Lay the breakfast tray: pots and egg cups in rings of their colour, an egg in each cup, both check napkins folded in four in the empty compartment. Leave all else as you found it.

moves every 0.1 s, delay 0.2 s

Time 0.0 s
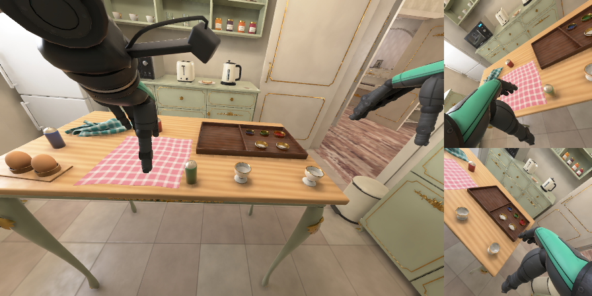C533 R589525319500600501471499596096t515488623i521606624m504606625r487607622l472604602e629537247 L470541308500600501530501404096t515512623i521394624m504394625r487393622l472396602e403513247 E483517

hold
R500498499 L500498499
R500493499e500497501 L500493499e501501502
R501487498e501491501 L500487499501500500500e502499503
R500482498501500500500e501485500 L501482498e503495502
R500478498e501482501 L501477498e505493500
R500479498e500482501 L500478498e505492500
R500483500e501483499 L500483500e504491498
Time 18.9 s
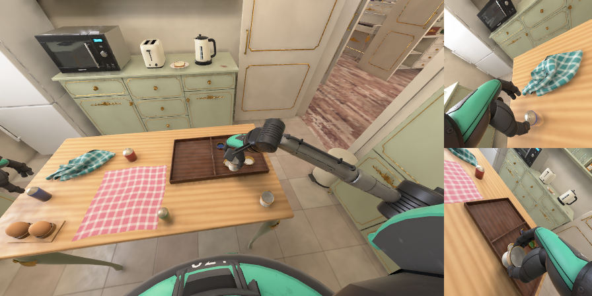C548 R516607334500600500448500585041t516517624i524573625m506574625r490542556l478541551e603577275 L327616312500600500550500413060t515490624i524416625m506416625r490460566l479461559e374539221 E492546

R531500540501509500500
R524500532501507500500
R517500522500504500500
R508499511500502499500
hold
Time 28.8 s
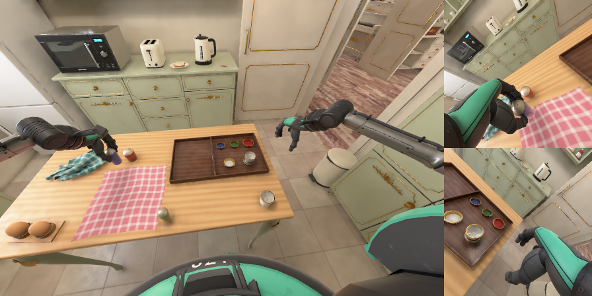C548 R567605354500600500470500595067t515505625i524588625m507588625r490540565l478539560e623554261 L400606338500600500520500402026t515479624i524436625m507440625r490457556l478458551e376545233 E492546

L553500521501507500500
L552500521501507500500
L552499520500507500500
L553499520500507500500e523510536
L553499521500507500500e526508535
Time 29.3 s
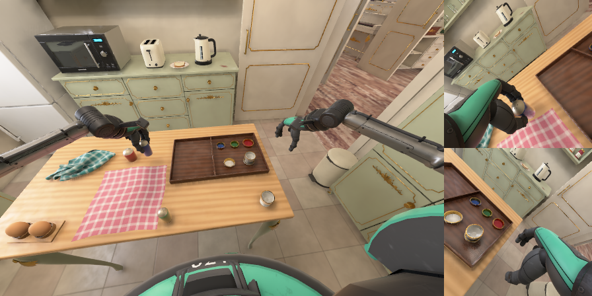C548 R567605354500600500470500595067t515505625i524588625m507588625r490540565l478539560e623554261 L430606350500600500506500400026t515479624i524436625m507440625r490457556l478458551e385555253 E492546

L553499521501507500500e528507534
L553499521501507500500
L553500520500507500500
L553499520500507500500
L552499521501507500500
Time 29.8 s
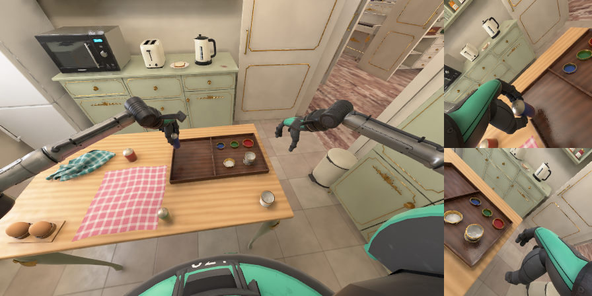C548 R567605354500600500470500595067t515505625i524588625m507588625r490540565l478539560e623555261 L457607361500600500494500400026t515479624i524436625m507440625r490457556l478458551e401560271 E492546

L552499521501507499500
L553499520501507499500e542497525
L553499520501507500500e544494523
L550499520501506500500
L546499518501506500500
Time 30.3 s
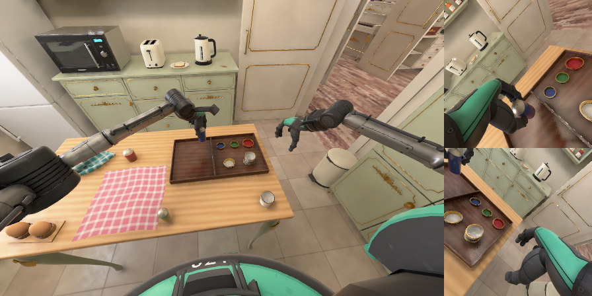C548 R567605354500600500470500595067t515505625i524588625m507588625r490540565l478539560e623555261 L481607371500600500482500402026t515479624i524436625m507440625r490457556l478458551e417560282 E492546

L536499514501505499500
L525499510501503499500
L512500505
hold
L499500500500500500500
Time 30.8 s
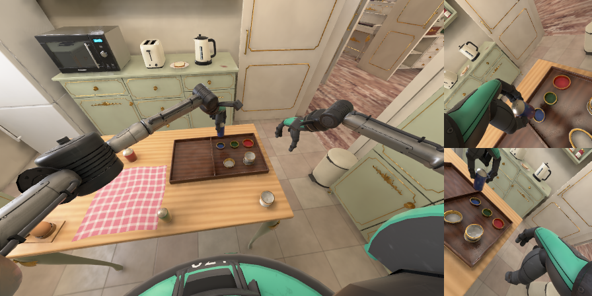C548 R567606354500600500470500595067t515505625i524588625m507588625r490540565l478539560e623555261 L500606379500600500474500403026t515479624i524436625m507440625r490457556l478458551e437558290 E492546

hold
hold
L499508501
L498519501
L496532500
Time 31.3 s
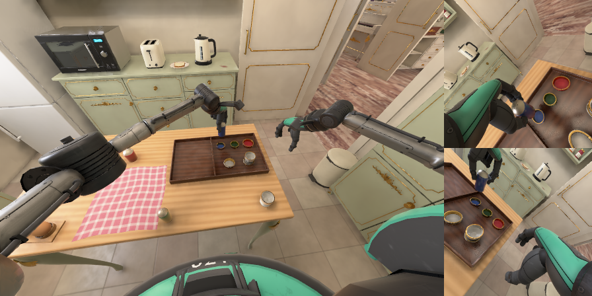C548 R567605354500600500470500595067t515505625i524588625m507588625r490540565l478539560e623555261 L500607379500600500474500403026t515479624i524436625m507440625r490457556l478458551e439558290 E492546

L496538500
L497536500
L499527500t502487497m499505498
L500520500
L500516500
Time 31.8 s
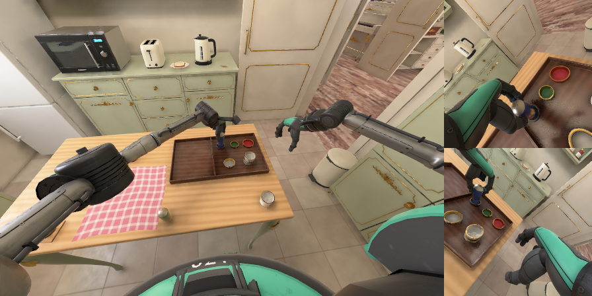C548 R567605354500600500470500595067t515505625i524588625m507588625r490540565l478539560e623555261 L499623379500600500474500403026t515479624i524436625m507440625r490457556l478458551e442563288 E492546

L500510499
hold
hold
R492500496500499500500i500497500m500497500 L500500500t501490499i499506499m500503499
R483501490500497500500t500503500i500496500m500496500 Lt500497500i500502500m500501500
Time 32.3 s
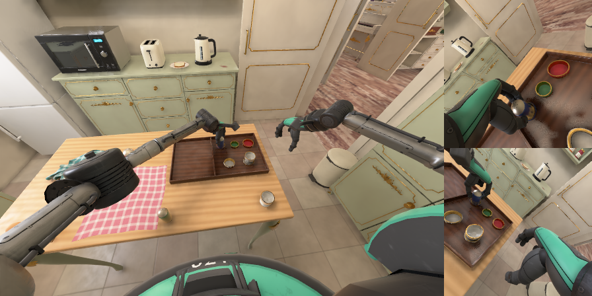C548 R567605354500600500470500595067t515505625i524588625m507588625r490540565l478539560e623555261 L499629379500600500474500403026t516479624i524436625m506440625r490457556l478458551e444566287 E492546

R470501483500494500500 Lt500501500i500499500m500499500
R461501479500493500500 Lt500501500m500499500
R453501475500492500500i500499500m500499500e493513507 Lt500501500i500498500m500498500
R451502473500491500500t500505500i500496500m500497500r500501499l501500498e490515509 Lt500502500i500497500m500497500e499497502
R450502473500490500500t500498500i499500500m499500500r500501501l501500500 Lt500505500i500493500m500492500r500501501l500501501
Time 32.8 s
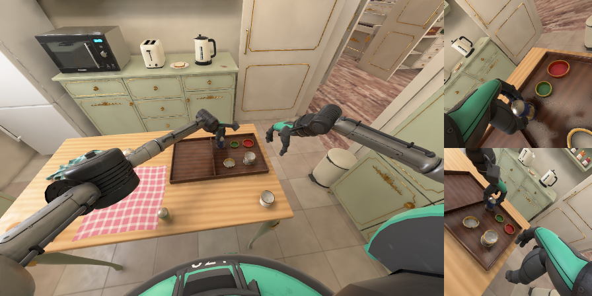C548 R551606346500600500461500592061t515508625i524584625m507584625r490540565l478539560e621559263 L499629379500600500474500403030t515481625i524434626m506438626r490457556l478458551e444566287 E492546

R450501473500490500500t500503500i500499500m500499500r500501500 L500497500t500510500i500487500m500483500r500501502l500500503
R450502472500491500500t500499500i500502500m500502500r500500501l500500501 L500491500t500508500i500488500m500484500r500502506l500501504
R450502472499491500500 L499479500t500504500r500501504l501502506
R450502473499491500500 L498464499t500499500r500501506
R449502473500490500500 L495455497i500498500m501498500r500501505l500501502
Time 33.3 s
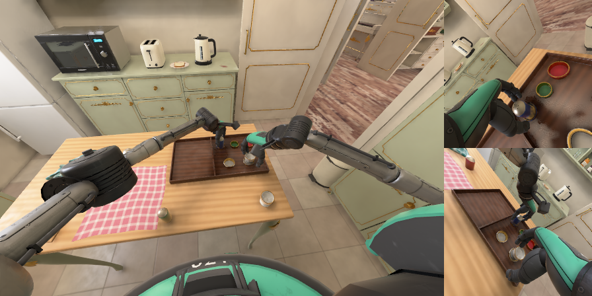C548 R528607333500600500448500585058t515510625i524583625m506584625r490540566l479539559e614567267 L499626379500600500474500403054t515490625i524421626m506421626r490459560l478459554e443564288 E492546

R449501473500490501500 L481460489500498500500t500504500i500493500m501493500r500501503l500500502
R450501472500491501500 L466472480500495500500t500506500i500492500m500492500r500500502e454494493
R450501472500491500500 L454486474499493500500r500500501
R449502472500491500500 L449495471499493500500
R449502473500491500500 L448501469499493500500l501501501
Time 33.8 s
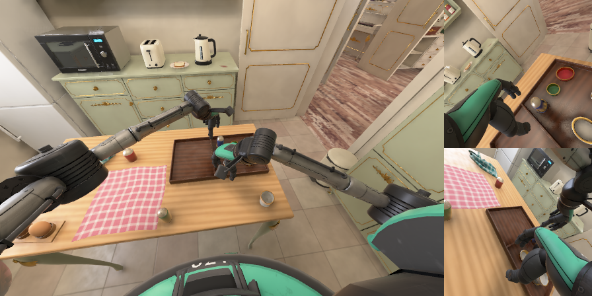C548 R502608319500600500434500575059t515509625i524584625m506584625r490540566l479539560e599580275 L490609374500600501479501402065t515493625i524413626m506412626r490460565l478460559e429560287 E492546

R450502473500491500500 L448502469499493501500
R451502473500490500500 L448502469499493501500
R451502473500490501500 L448501469499493500500e458495467
R450501472500491501500 L448502469499493500500e460492465
R450502473500491501500e457503507 L448502470499493500500
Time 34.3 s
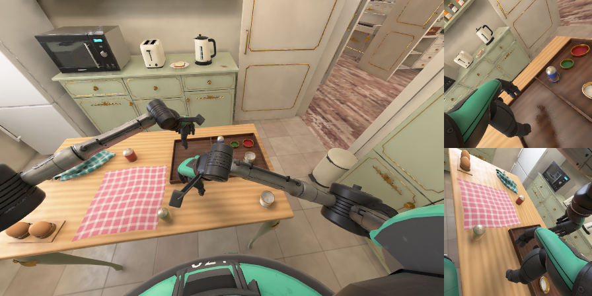C548 R477610305501600500422501563059t515509625i524584625m506584625r490540566l479539560e578588281 L464608358500600501491501400068t515495625i524412626m506411626r490460566l479461560e404562273 E492546

R453505474500491501500 L449502469499493500500
R459509478500492501500 L449501469499493500500
R473514484500495500500 L449501470499493500500
R487517492 L449501470499493500500
R496512497 L449501470499493500500
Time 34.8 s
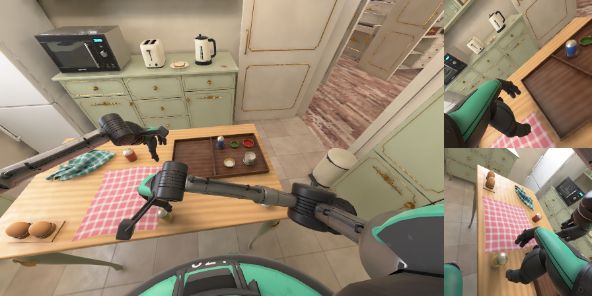C548 R453613293500600500414500551060t515509625i524584625m506584625r490540566l479539560e557591283 L438609342500600501504501400068t515495625i524412626m506411626r490460566l479461560e386557253 E492546

R500505499500500501500 L450501470499493500500
L449501470499493500500
L450501470499493500500
L449501470500493500500
L449501470500493500500
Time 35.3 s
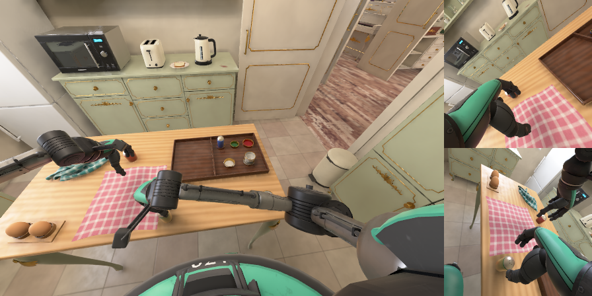C548 R451617291500600500413500550060t515509625i524584625m506584625r490540566l479539560e555592281 L412609327500600500516500401068t515495625i524412626m506411626r490460566l479461560e376546231 E492546

L449501470499493500500
L450501470499493500500
L450500470500493500500
L449501470500493500500e506479473
L449501470500493500500
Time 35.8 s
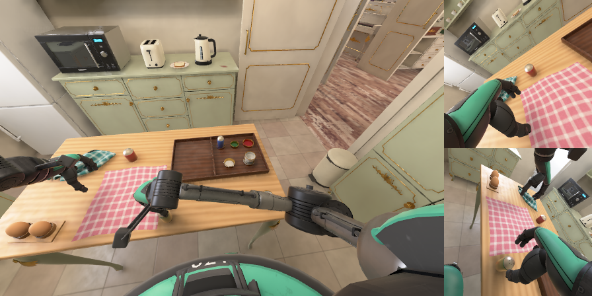C548 R451617291500600500413500550060t515509625i524584625m506584625r490540566l479539560e555592282 L386610311500600500528500404068t515495625i524412626m506411626r490460566l479461560e375531212 E492546

L449500471500493500500
L449501470499493501500
L449501470499493501500
L450501470500493500500
L450502471500493500500
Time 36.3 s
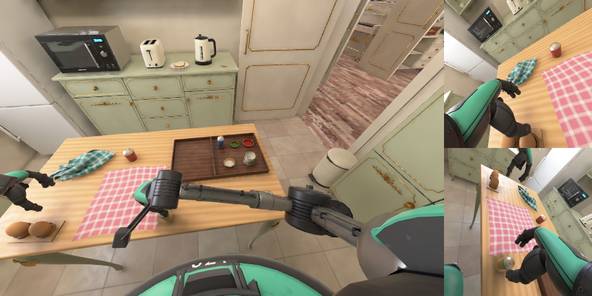C548 R451617291500600500413500550060t515509625i524584625m506584625r490540566l479539560e555592282 L357610294500600500541500409068t515495625i524412626m506411626r490460566l479461560e379520200 E492546

L455508473500493500500
L462515477500494500500
L476520486
L489521494
L498514499
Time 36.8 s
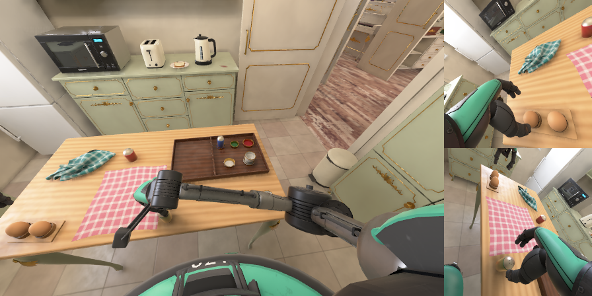C548 R451617291500600500413500550060t515509625i524584625m506584625r490540566l479539560e555592282 L337616282500600500550500413068t515495625i524412626m506411626r490460566l479461560e379519200 E492546

L500505500
hold
hold
R502507500
R504515500t500501500i500497500m500497500
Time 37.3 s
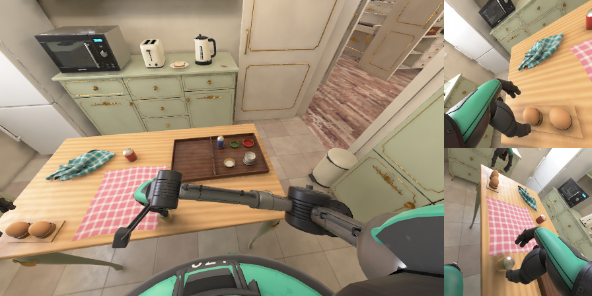C548 R451617291500600500413500550060t515509625i524584625m506584625r490540566l479539560e555592281 L336619281500600500550500413068t515495625i524412626m506411626r490460566l479461560e378520201 E492546

R505522499t500504500i500495500m500495500
R504523499i500496500
R503522499
R501518499i500499500m500499500
R500510499t500506499i500496499m500497499r500500498l500500499
